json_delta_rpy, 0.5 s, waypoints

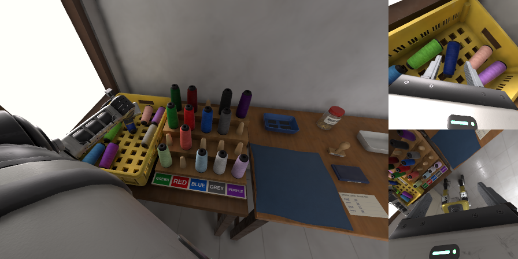R 396 -74 572, 0 0 -100, 0 -100 0, 110. L 354 584 109, 27 61 -75, 91 -41 0, 55. Base. Head 34 48. Camera 105 44 586, 56 37 -74, 56 -83 0

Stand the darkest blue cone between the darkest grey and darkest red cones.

{"right": {"position": {"x": 0.2, "y": 0.3, "z": -0.1}}, "left": {"position": {"x": 0.0, "y": 1.6, "z": -76.5}, "rotation": {"roll": 0.2, "pitch": -0.2, "yaw": -0.4}}, "base": {"forward": -0.1, "left": 0.0, "turn_left": 0.0}, "head": {"pan": -0.1, "tilt": 0.0}}
